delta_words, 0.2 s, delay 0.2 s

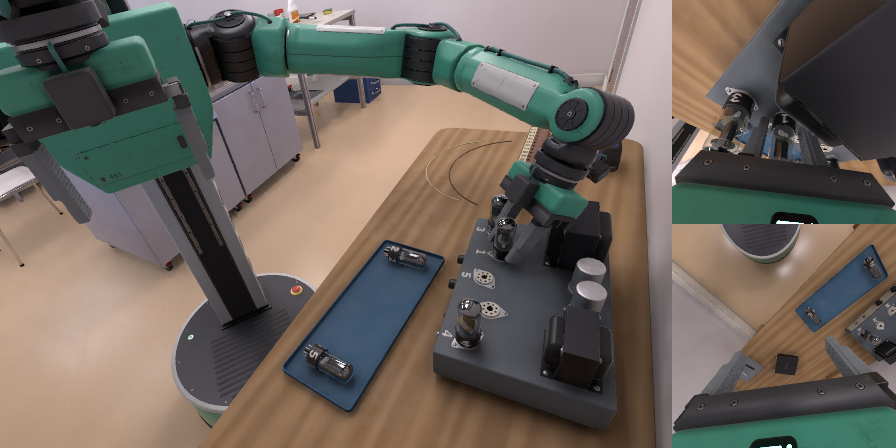R -217 153 305, 0 100 0, 92 0 40, 110. L 197 422 438, -45 89 -8, 19 1 -98, 42. Camera 506, -11 60 79, 98 18 0

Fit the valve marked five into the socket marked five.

R right 0 tipaway 0 L right 15 up 65 away 1 tipaway 1 ccw 4 tipright 1
